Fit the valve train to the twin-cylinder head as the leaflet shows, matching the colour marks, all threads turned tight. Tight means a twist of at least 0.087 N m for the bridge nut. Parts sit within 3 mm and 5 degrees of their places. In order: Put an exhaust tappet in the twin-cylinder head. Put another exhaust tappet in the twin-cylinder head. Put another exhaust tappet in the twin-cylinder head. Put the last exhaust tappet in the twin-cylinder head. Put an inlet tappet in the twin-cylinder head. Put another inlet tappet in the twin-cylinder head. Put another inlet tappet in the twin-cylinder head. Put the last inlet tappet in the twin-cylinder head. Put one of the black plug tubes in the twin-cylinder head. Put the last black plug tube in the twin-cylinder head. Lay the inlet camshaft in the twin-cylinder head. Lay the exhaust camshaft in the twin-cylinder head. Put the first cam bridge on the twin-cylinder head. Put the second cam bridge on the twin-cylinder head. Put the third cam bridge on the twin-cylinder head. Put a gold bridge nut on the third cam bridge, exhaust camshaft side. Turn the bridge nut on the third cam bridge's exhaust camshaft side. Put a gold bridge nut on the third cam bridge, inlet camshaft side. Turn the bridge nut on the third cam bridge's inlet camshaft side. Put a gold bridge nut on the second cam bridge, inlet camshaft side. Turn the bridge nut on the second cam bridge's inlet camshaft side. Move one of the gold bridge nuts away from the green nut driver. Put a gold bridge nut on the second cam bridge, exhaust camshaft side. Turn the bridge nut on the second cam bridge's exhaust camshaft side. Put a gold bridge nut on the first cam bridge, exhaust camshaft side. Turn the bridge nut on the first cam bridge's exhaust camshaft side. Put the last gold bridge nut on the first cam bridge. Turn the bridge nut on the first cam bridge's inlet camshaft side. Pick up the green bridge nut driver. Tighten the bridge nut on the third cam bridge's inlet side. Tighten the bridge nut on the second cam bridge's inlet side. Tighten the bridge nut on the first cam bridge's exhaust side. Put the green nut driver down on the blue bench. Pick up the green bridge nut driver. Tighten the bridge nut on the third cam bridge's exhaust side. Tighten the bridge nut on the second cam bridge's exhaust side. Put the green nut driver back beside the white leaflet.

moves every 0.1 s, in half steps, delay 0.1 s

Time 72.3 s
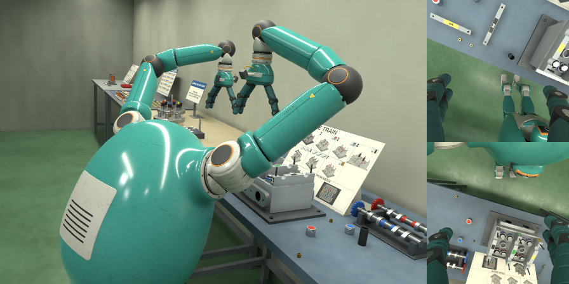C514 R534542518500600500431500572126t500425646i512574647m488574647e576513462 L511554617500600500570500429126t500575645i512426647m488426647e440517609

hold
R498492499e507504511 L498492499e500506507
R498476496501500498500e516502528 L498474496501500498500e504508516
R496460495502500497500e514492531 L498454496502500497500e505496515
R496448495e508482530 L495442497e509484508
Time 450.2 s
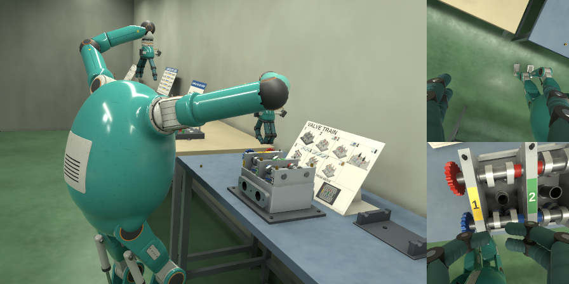C514 R552580585500600500535500406018t500482629i512517631m488517630e545525510 L413535715500600500570500429126t500575645i512426647m488426647e353507683

B533522570
B534523573
B535524576
B534524576
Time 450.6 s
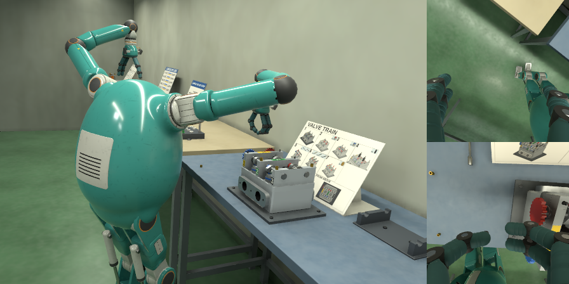C514 R551580628500600500554500416018t500482629i512517631m488517630e560525553 L388535726501600500584500445126t500575645i512426647m488426647e335507682

B533523573
B531521567
B529519561
B525516553
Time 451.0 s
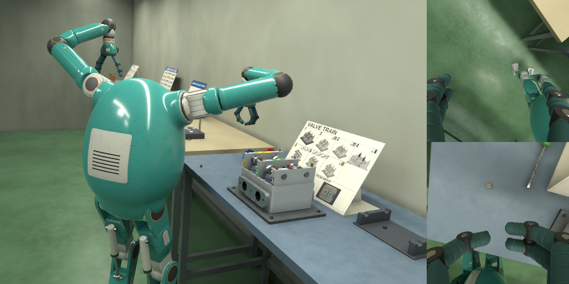C514 R539580671500600500571500430018t500482629i512517631m488517630e565525600 L359535731501600500594499465126t500575645i512426647m488426647e317507676

B520513543
B515510533
B510506521
B504503509
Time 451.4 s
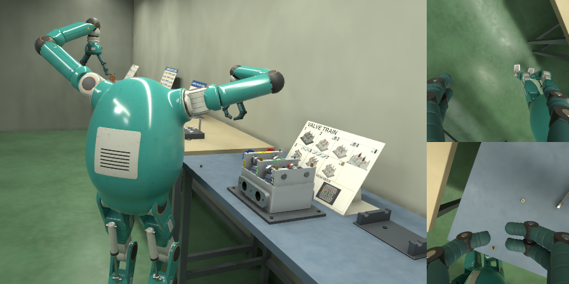C514 R527580697500600500580500440018t500482629i512517631m488517630e563525630 L341535731501600500598499479126t500575645i512426647m488426647e307507671

hold
hold
hold
hold
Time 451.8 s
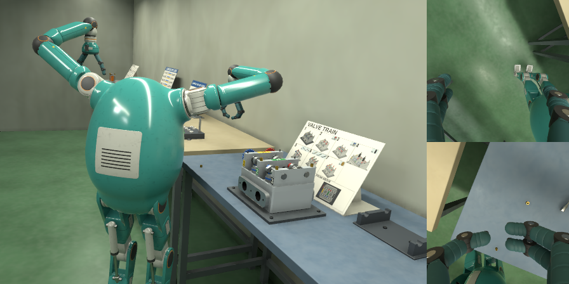C514 R526580699500600500581500442018t500482629i512517631m488517630e562525633 L339535730500600500598500480126t500575645i512426647m488426647e306507670

hold
hold
hold
R519500493499504498500
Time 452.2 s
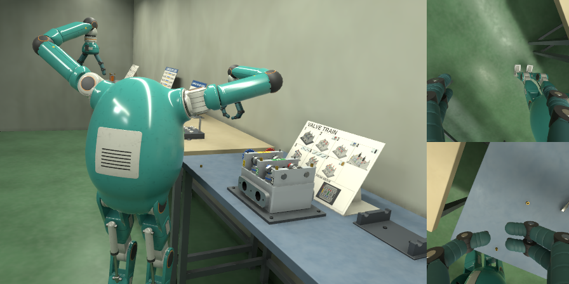C514 R526580699500600500581500442018t500482629i512517631m488517630e562525633 L339535730500600500598500480126t500575645i512426647m488426647e306507670

R541500489498508496500
R567510482499512494500
R585520478498516492500
R591526477498518490500
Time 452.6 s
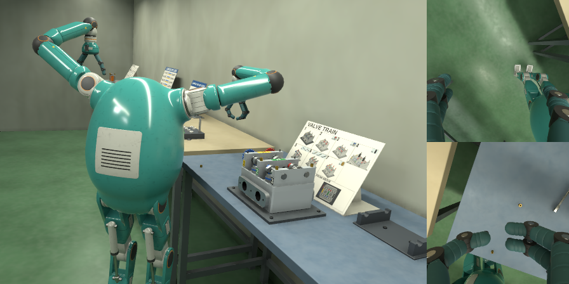C514 R535581697503600499578497437018t500482629i512517631m488517630e563525628 L339535730500600500598500480126t500575645i512426647m488426647e306507670

R593528476497520488500
R590530475498522487500
R590530475498522487500
R590532475498520486500
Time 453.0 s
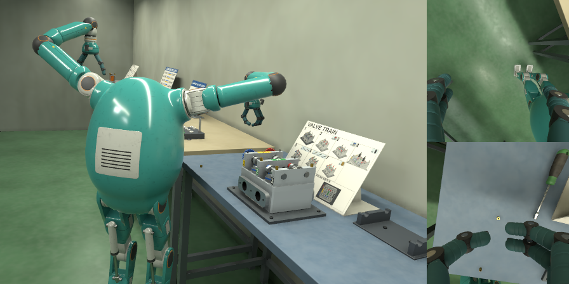C514 R555587692510599497567491426018t500482629i512517631m488517630e564526620 L339535730500600500598500480126t500575645i512426647m488426647e306507670

R591532477499520485500
R589532478500522487500
R588534476500522487500
R590534475502520486500
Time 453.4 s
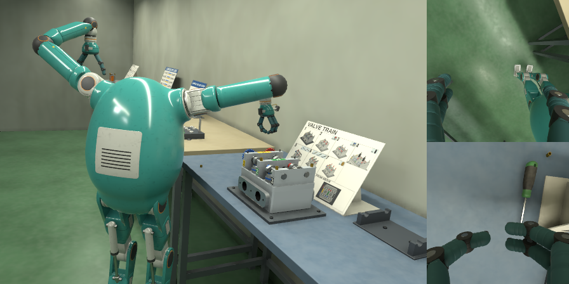C514 R575594687519598493553484417018t500482629i512517631m488517630e564527615 L339535730500600500598500480126t500575645i512426647m488426647e306507670

R588534476502520486500
R588534476502520486500
R589536478502520486500
R587536479504520485500
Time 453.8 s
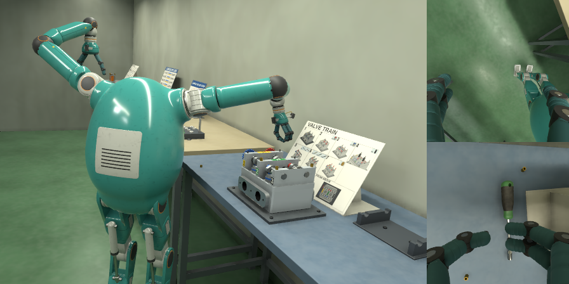C514 R595602681527596491537481409018t500482629i512517631m488517630e564529615 L339535730500600500598500480126t500575645i512426647m488426647e306507670

R586536477504520485500
R586538477504520485500
R586540477505520487500e504516522
R586540477505516487500e505516529
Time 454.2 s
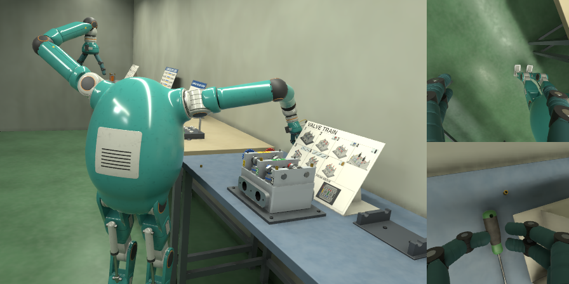C514 R615610676536593488520480404018t500482629i512517631m488517630e565532618 L339535730500600500598500480126t500575645i512426647m488426647e306507670

R584540480505514487500
R567542484504512489500
R549538488503508492500
R526534494
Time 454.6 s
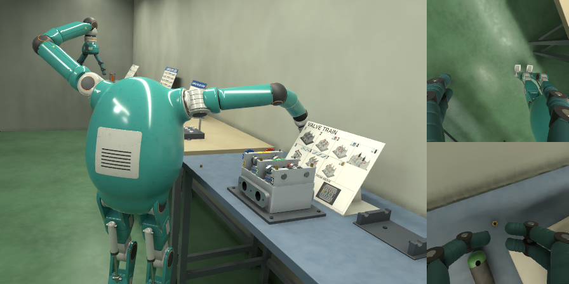C514 R633619671542590486507481402018t500482629i512517631m488517630e566537624 L339535730500600500598500480126t500575645i512426647m488426647e306506670

R508530498
R500518500
hold
R499500503500502500500
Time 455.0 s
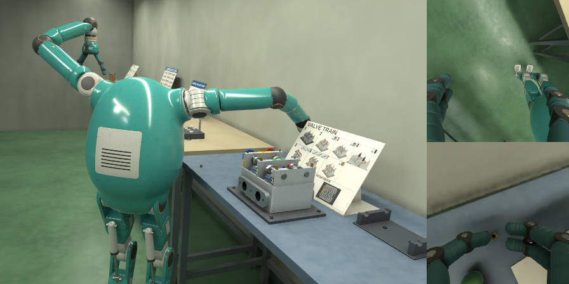C514 R636625671543589486506482402018t500482629i512517631m488517630e567541627 L339535730500600500598500480126t500575645i512426647m488426647e306506670

hold
R500500500500500500500
R500502500
R503512501500498500500
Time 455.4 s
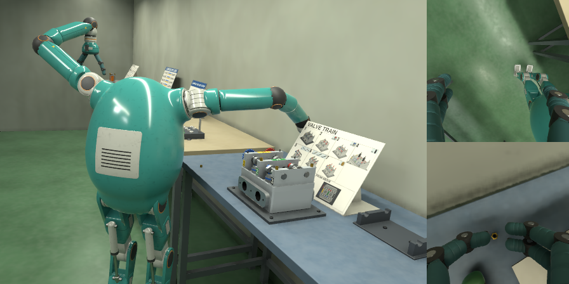C514 R636625671543589486505482402018t500482629i512517631m488517630e567541627 L339535730500600500598500480126t500575645i512426647m488426647e306506670

R504522503500496500500
R503526501
R503524501499498498500
R501518502
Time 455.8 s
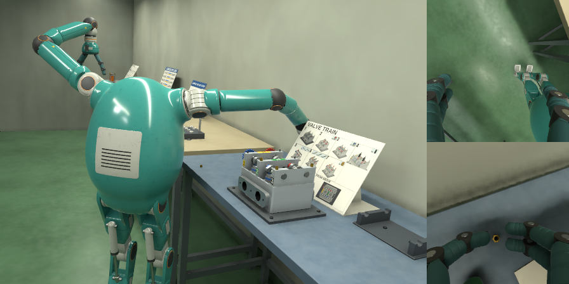C514 R637629671543589487507482402018t500482629i512517631m488517630e567543629 L339535730500600500598500480126t500575645i512426647m488426647e306506670

R500512500500498500500
hold
R500502500
hold
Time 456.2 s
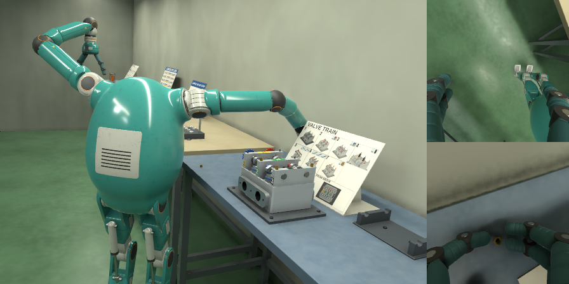C514 R637632671544589487508482402018t500482629i512517631m488517630e567544629 L339535730500600500598500480126t500575645i512426647m488426647e306506670

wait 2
R500502500
R500506500
R500508500
R500508500
R500508500
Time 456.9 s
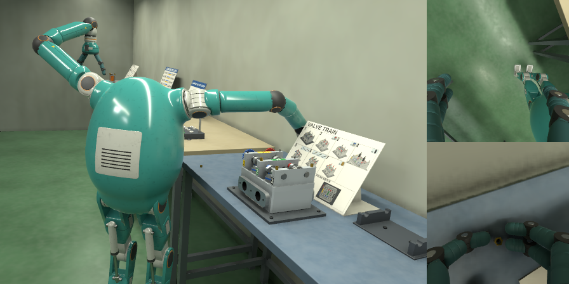C514 R637633671544589487508482402018t500482629i512517631m488517630e567545630 L339535730500600500598500480126t500575645i512426647m488426647e306506670

R500506500
R500500500
hold
hold
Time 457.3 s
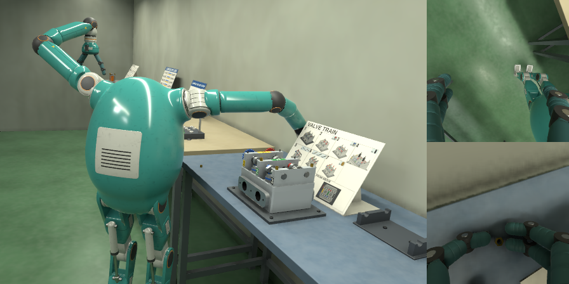C514 R637634671544589487508482402018t500482629i512517631m488517630e567546630 L339535730500600500598500480126t500575645i512426647m488426647e306506670

hold
Rt500499501
hold
Rt500503501i500496500m500497500
Rt500505500i500495500m500495500
Ri500495500
Rt500504500i500495500m500495500
Rt500503500i500495500m500495500
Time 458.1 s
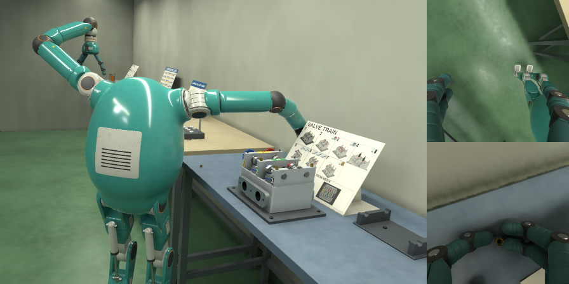C514 R637634671544589487508482402010t500486630i512513631m488513630e567545630 L339535730500600500598500480126t500575645i512426647m488426647e306506670

Rt500503500i500495500m500495500
Rt500504500i500495500m500495500
R500502500t500500499i500499500m500499500
Rt500501498i500499499m500498499
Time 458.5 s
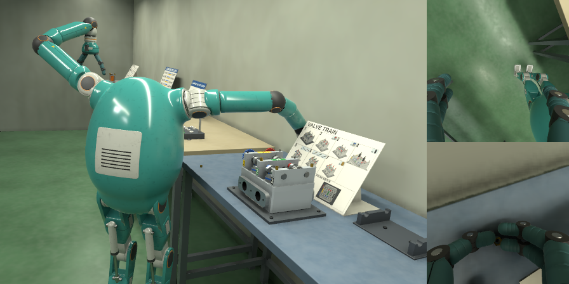C514 R637634671544589487508482402003t500489630i512508631m488510631e567545630 L339535730500600500598500480126t500575645i512426647m488426647e306506670

hold
Rt500503498i500498499m500497499
hold
Rt500503499
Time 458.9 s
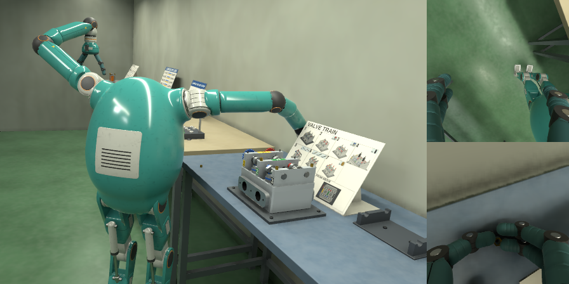C514 R637634671544589487508482402003t500488629i512507630m488510630e567545630 L339535730500600500598500480126t500575645i512426647m488426647e306506670

hold
hold
R500496500
R500488500
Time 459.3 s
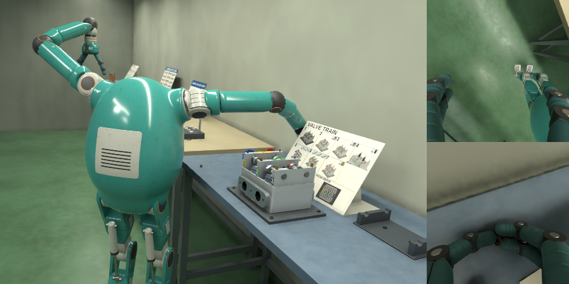C514 R637634671544589487508482402002t500489629i512505630m488510630e567545630 L339535730500600500598500480126t500575645i512426647m488426647e306506670

R500478500t500502499i500501500
R495470504500498500500
R481468516500492500500
R464468526500484500500
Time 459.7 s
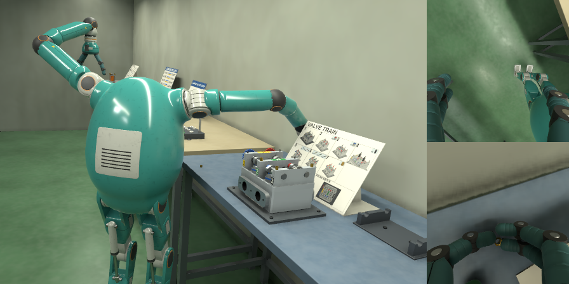C514 R636630672544589487509482402002t500489630i512506630m488510631e567543628 L339535730500600500598500480126t500575645i512426647m488426647e306506670

R447472532500474500500
R434476533500466500500
R427480532500464500500
R425484529500464500500
